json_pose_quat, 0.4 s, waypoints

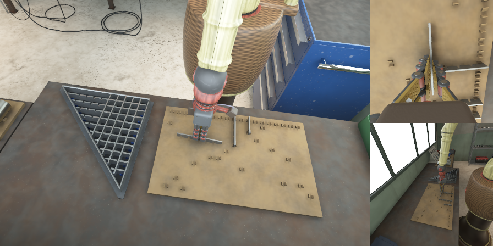R 447 -11 45, 0 0 -100, -100 -6 0, 3. Camera 856 15 714, -55 -11 -83, -26 97 4
{"arm": {"position": [0.447, -0.011, 0.045], "rotation": [0.001, -0.729, 0.684, 0.001], "gripper": 0.003}}

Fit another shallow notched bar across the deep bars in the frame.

{"arm": {"position": [0.447, -0.012, 0.074], "rotation": [0.002, -0.729, 0.684, 0.000], "gripper": 0.000}}
